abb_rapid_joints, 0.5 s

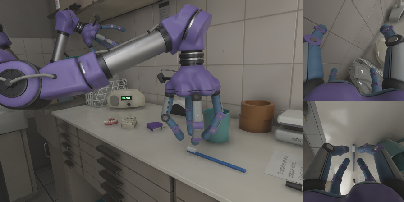R joints 44 21 65 73 -143 69, 683 -461 57, 0 0 -100, 93 -38 0, 43, tips 0 -32 179, 31 0 179, 0 31 179, -32 0 179. L joints 24 0 136 46 -128 136, 616 258 331, 84 0 -54, 0 -100 0, 195, tips 0 110 179, 110 0 179, 0 -110 179, -110 0 179. Camera 421 -902 258, 32 93 -21, 94 -34 -6
T_ROB_R: MoveAbsJ [44.0,21.0,65.3,72.6,-143.3,69.4], vmax, fine, tool0;
T_ROB_R: g_MoveTo 43.4;
T_ROB_R: Set_thumb [0.0,-31.8,178.7];
T_ROB_R: Set_index [31.4,0.4,178.8];
T_ROB_R: Set_middle [-0.2,31.1,178.9];
T_ROB_R: Set_ring [-31.6,0.3,179.0];
T_ROB_L: MoveAbsJ [24.0,0.0,135.6,45.7,-128.1,135.7], vmax, fine, tool0;
T_ROB_L: g_MoveTo 195.4;
T_ROB_L: Set_thumb [0.0,109.8,178.8];
T_ROB_L: Set_index [109.9,0.0,178.8];
T_ROB_L: Set_middle [0.0,-109.9,178.8];
T_ROB_L: Set_ring [-109.9,0.0,178.8];

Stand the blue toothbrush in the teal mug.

T_ROB_R: MoveAbsJ [42.3,20.5,62.9,66.4,-135.3,63.2], vmax, fine, tool0;
T_ROB_R: g_MoveTo 43.3;
T_ROB_R: Set_thumb [0.0,-31.3,178.5];
T_ROB_R: Set_index [31.8,0.4,178.9];
T_ROB_R: Set_middle [-0.2,31.5,179.0];
T_ROB_R: Set_ring [-31.9,0.3,179.1];
